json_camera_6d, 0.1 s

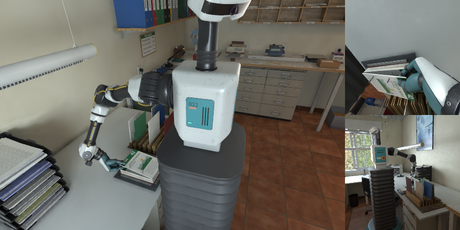R -278 284 1088, 97 5 25, -15 89 42, 0, tips 14 38 124, 20 52 124, 5 51 124, -12 50 122, -26 55 108. Base. Camera 864, -4 -86 -51
{"arm": {"position": [-0.278, 0.284, 1.088], "rotation": [0.200, 0.446, -0.872, -0.155, 0.893, 0.422], "gripper": 0.000, "thumb": [0.014, 0.038, 0.124], "index": [0.020, 0.052, 0.124], "middle": [0.005, 0.051, 0.124], "ring": [-0.012, 0.050, 0.122], "little": [-0.026, 0.055, 0.108]}, "base": [0.000, 0.000, 0.000]}

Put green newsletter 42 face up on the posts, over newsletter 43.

{"arm": {"position": [-0.279, 0.285, 1.088], "rotation": [0.200, 0.443, -0.874, -0.152, 0.895, 0.419], "gripper": 0.000, "thumb": [0.014, 0.046, 0.121], "index": [0.020, 0.047, 0.122], "middle": [0.005, 0.049, 0.123], "ring": [-0.012, 0.049, 0.122], "little": [-0.027, 0.055, 0.108]}, "base": [0.000, 0.000, 0.000]}
